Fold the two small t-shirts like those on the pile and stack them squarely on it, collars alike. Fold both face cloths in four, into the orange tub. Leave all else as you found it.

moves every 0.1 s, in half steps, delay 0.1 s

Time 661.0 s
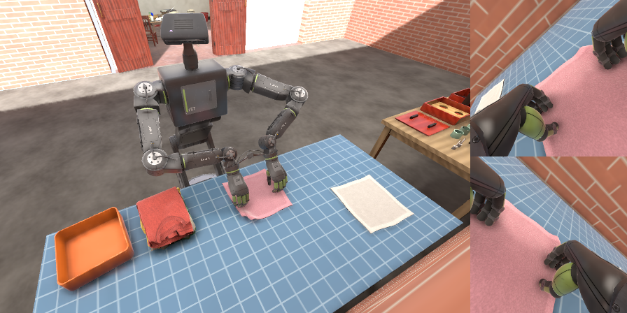C543 R508704398500600499544499410030t514524624i521569625m504570625r488570622l472573609e423646397 L545702414500600499456501590031t515476625i521431625m504430625r487430622l472427609e576629496

R498510502 L498510502
Rt502500500 Lt501500500
R498508502 L498508502m500499501
Ri500501500
Rt502499500
hold
Li501499500
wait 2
Rt501504500i500496500m500495500r500495500l500495500 Lt500495500i500504500m500505500r500506500l500505500
hold
Rt500504500i500495500m500495500r500494500l500495500 Lt500494500m500505500r500506500l500505500
Rt500504500i500495500m500495500r500494500l500495500 Lt500494500i500504500m500505500r500506500l500505500
Rt500504500i500495500m500495500r500494500l500495500 Li500504500m500505500r500506500l500505500
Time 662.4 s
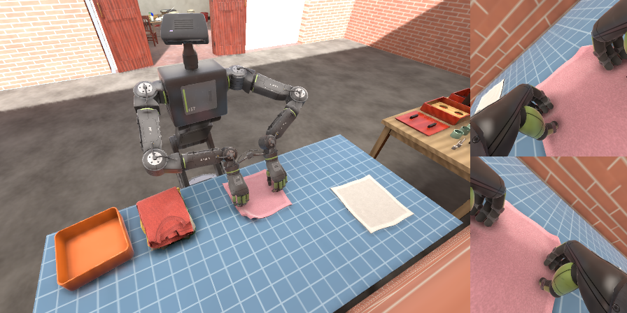C543 R508704398500600499544499410024t515526624i521565625m504565625r488564622l472567609e423646397 L545702414500600499456501590023t514473625i521434625m504435625r487436622l472433609e577629496

Rt500505500i500495500m500495500r500494500l500495500 L498508502t501494500i500504500m500505500r500506500l500505500
Rt500505500i500495500m500495500r500494500l500495500 Lt501494500i500504500m500505500r500506500l500505500
Rt500505500i500495500m500495500r500494500l500495500 Lt501493499i500504500m500505500r500506500l500505500
Rt500506500i500495500m500495500r500494500l501495500 Lt500493499i500504500m500505500r500506500l500505500
Rt500506500i500494500m500495500r500494500l501495500 Lt500493499i500504500m500505500r500506499l500505500
